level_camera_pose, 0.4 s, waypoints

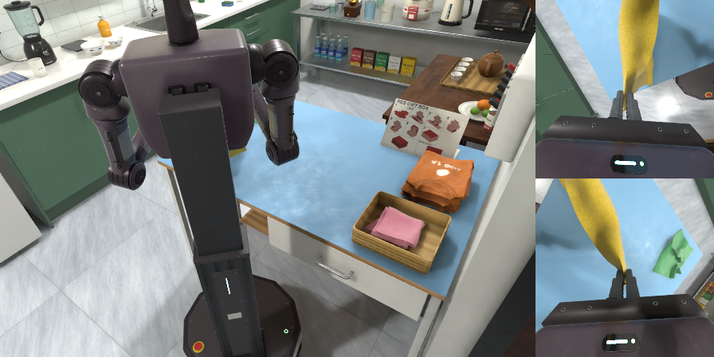R -167 692 1306, -4 94 35, -8 -35 93, 4. L -362 706 1241, -8 93 35, 30 35 -88, 6. Base. Camera 1739, -4 63 77, 100 6 0
R458673576496594535492465593004 L409677560492593535530535412006 B500500500

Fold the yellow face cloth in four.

R460665566494591542487458590002 L406667557493590543516543411007
